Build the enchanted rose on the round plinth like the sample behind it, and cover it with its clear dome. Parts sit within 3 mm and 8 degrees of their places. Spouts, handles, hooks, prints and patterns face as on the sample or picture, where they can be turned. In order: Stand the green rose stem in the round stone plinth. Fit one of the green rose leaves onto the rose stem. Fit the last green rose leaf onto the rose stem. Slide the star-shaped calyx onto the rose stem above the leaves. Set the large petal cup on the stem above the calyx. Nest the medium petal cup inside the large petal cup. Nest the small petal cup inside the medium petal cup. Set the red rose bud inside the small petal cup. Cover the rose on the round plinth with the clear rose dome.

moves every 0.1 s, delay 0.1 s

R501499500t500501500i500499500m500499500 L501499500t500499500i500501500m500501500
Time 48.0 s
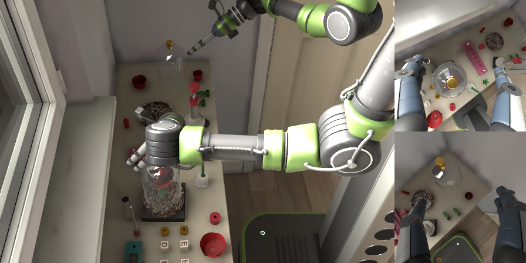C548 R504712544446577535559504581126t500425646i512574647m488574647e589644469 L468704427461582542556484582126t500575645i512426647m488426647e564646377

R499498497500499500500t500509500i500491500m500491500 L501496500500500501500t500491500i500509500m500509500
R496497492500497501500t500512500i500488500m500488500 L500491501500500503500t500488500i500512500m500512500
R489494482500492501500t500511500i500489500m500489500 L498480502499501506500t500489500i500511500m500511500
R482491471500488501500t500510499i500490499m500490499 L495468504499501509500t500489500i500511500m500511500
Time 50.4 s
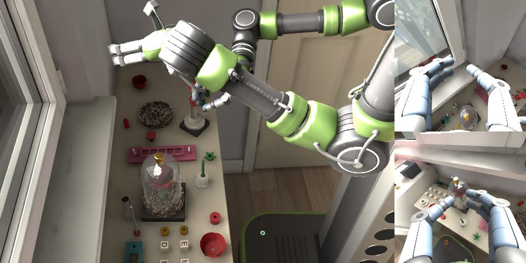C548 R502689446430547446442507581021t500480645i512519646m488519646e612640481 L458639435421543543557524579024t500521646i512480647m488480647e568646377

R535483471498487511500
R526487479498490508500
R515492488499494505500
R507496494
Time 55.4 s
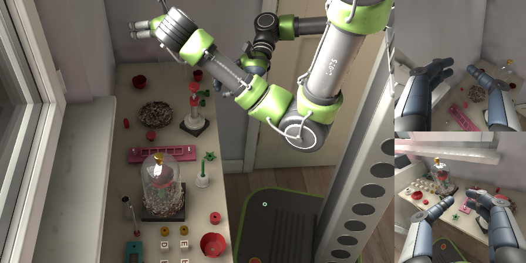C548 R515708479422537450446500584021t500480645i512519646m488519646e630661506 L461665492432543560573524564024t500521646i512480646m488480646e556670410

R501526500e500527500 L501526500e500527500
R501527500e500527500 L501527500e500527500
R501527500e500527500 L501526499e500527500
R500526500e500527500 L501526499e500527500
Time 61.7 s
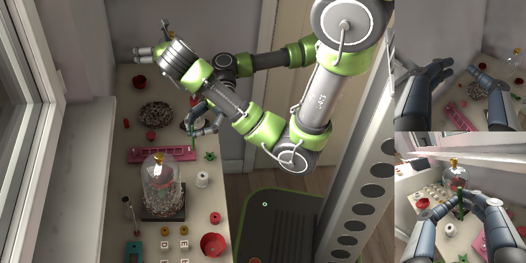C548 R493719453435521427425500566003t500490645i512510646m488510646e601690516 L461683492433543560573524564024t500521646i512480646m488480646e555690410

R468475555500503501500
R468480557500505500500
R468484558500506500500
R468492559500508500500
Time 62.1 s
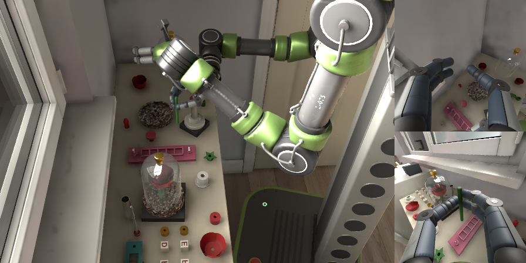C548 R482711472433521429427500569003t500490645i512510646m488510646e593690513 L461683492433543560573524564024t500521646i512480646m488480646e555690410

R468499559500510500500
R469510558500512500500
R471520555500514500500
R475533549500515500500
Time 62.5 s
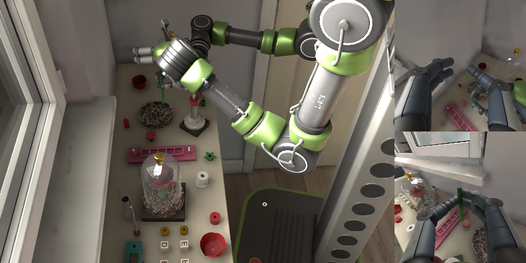C548 R471712493425521437436500576003t500490645i512510646m488510646e584690515 L461683492433543560573524564024t500521646i512480646m488480646e555690410

R479543541500516500500
R484549531501515500500
R490550521501514500500
R494541512501511500500
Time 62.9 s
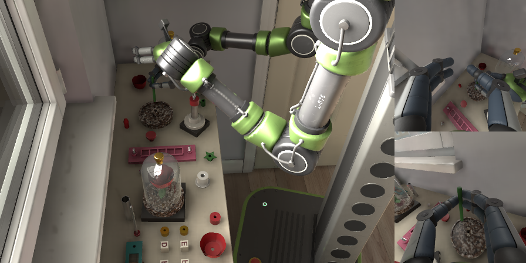C548 R463726507415520451450500586003t500490645i512510646m488510646e579690518 L461683492432543560573524564024t500521646i512480646m488480646e555690410

R498529506500508500500
R500516502
hold
hold
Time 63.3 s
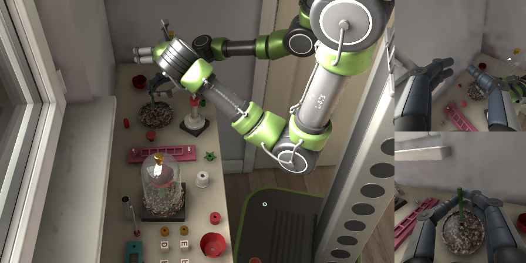C548 R462736509411520458457500590003t500490645i512510646m488510646e577690519 L461683492432543560573524564024t500521646i512480646m488480646e555690410

hold
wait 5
R502499500501500500500
R504500500502500500500
R505502500
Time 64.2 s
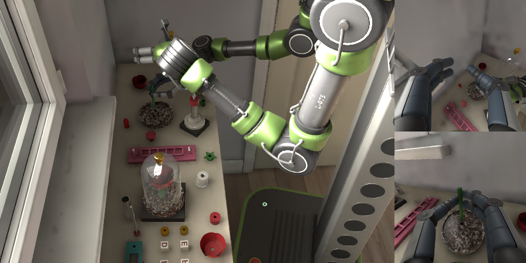C548 R462736509411521458457500591003t500490645i512510646m488510646e577690519 L461683492432543560573524564024t500521646i512480646m488480646e555690410

R505504499502500500500
R503504499
R502504499
R501503500
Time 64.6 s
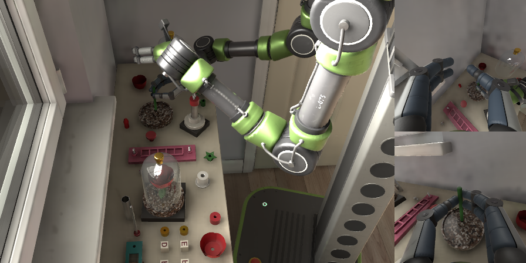C548 R463737509411522459457498590003t500490645i512510646m488510646e578690518 L461683492432543560573524564024t500521646i512480646m488480646e555690410

R500502500
R500502500
R501504500
R501506499
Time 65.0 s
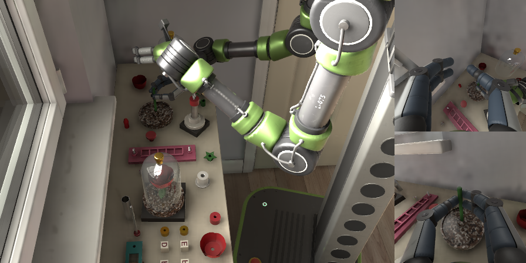C548 R463739509411522459457498590003t500490645i512510646m488510646e578690518 L461683492432543560573524564024t500521646i512480646m488480646e555690410

R501507500
R501507500
R501506500
R501506499
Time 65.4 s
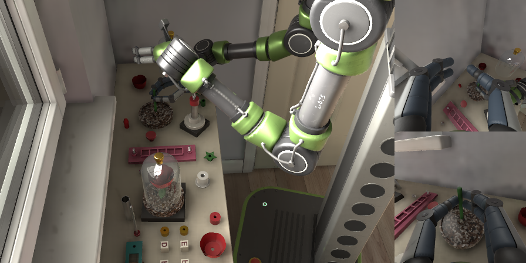C548 R463741509411522459457498590003t500490645i512509646m488510646e577690519 L461683492432543560573524564024t500521646i512480646m488480646e555690410

R500504499
hold
R501501500
R501500500
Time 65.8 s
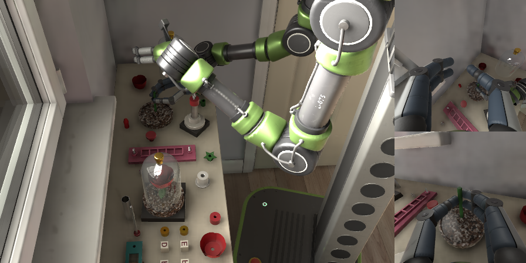C548 R463743509411522459458498590003t500490645i512509646m488510646e576689519 L461683492432543560573524564024t500521646i512480646m488480646e555690410

hold
hold
Rt500504499i500495498m500495498
Rt500501500i500499500m500499500
Rt500499500i500501500m500501500
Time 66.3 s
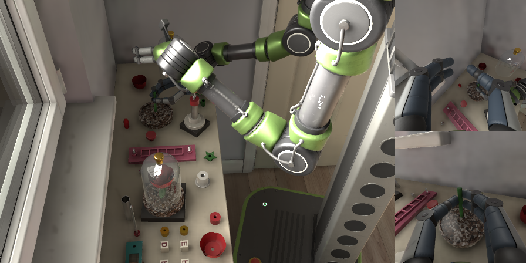C548 R463743509411522459457498590003t500490645i512509646m488510646e576689519 L461683492432543560573524564024t500521646i512480646m488480646e555690410

Rt500498500i500503500m500503500
Rt500497500i500504500m500504500
Rt500495500i500506500m500506500
Rt500493500i500507500m500507500
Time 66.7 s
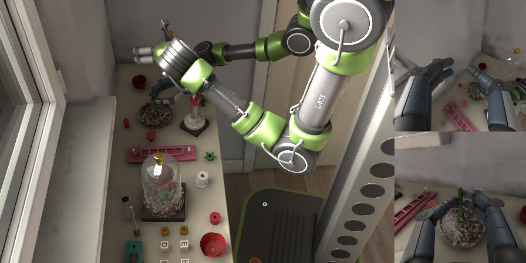C548 R463743509411522459457498590008t500487645i512512647m488512647e576689519 L461683492432543560573524564024t500521646i512480646m488480646e555690410

hold
hold
hold
R502498500t500499500 L501500500
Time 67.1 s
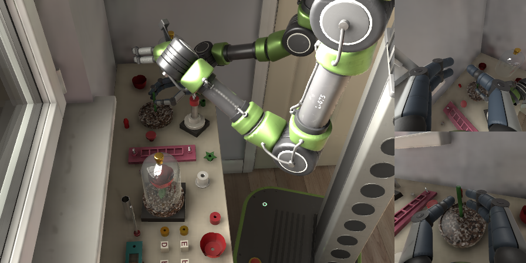C548 R463743509411522459457498590021t500481645i512519647m488519647e576689519 L461683492432543560573524564024t500521646i512480646m488480646e555690410

R506495502 L502502503498501501500
R512492506 L503506507496503503500
R521487513 L505511513492506506500
R530486521 L507516517489508508500
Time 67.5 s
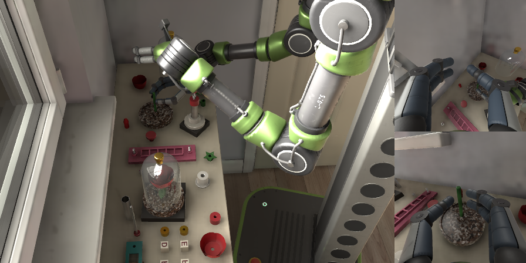C548 R465742510411522459457498590022t500480645i512519647m488519647e577690519 L461684493433544560573526563024t500521646i512480646m488480646e555690411

R541490527500501499500 L508518520486511510500
R550499531501502498500 L508520521484513510500
R554507532501503496500 L507520520484514510500
R556512531501504495500 L507521519484514510500
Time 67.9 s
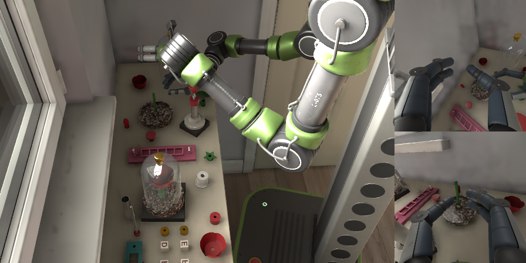C548 R477739518411523460458498591022t500480645i512519647m488519647e586690515 L463690499435545561576542549024t500521646i512480646m488480646e553690413

R556516530502506493500 L507520517484515510500
R556518529502508492500 L507520516484516510500
R555518529503511489500 L507518515484516509500
R554518528503513487500 L507518514485516509500
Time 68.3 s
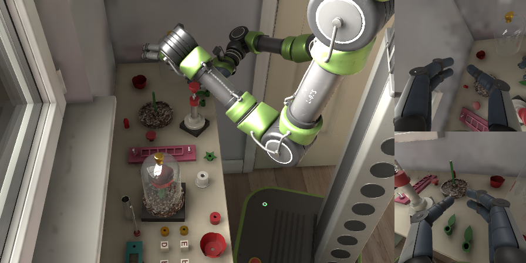C548 R496743529411530466464499593022t500480645i512519647m488519647e594690509 L465697506440550563576559526024t500521646i512480646m488480646e550689416

R551517527502514485500 L507517514485516508500
R548515525502515484500 L506518513485517508500
R544512522501516484500 L506517512485517507500
R541510520501517484500 L506517512485518507500
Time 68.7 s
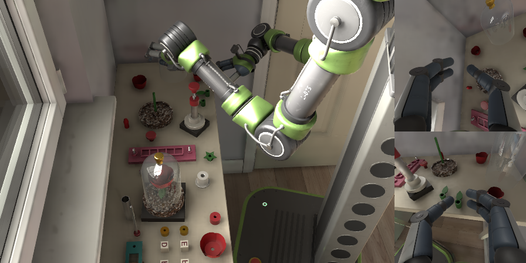C548 R513750539413545480479502598022t500480645i512519647m488519647e597689499 L468704511447555564572569501024t500521646i512480646m488480646e546688421

R537508519501517484500 L507517511485518506500
R535506518500517484500 L507517511485518506500
R534504516500517484500 L507518511485518506500
R533502515499517484500 L507517511486518505500
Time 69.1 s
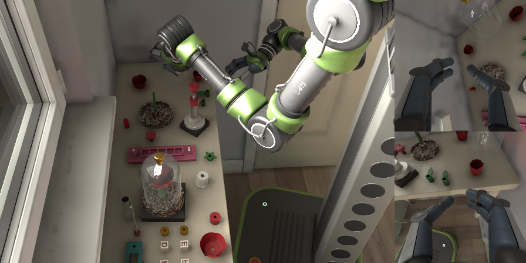C548 R527753546420560497498503600022t500480645i512519647m488519647e597687490 L470710515456562564564572474024t500521646i512480646m488480646e543687426

R532499514499517485500 L507517510486519505500
R531496513498517485500 L508517510486519504500
R530492512498517486500 L508518510485519504500
R530488509497518486500 L508518509485519504500
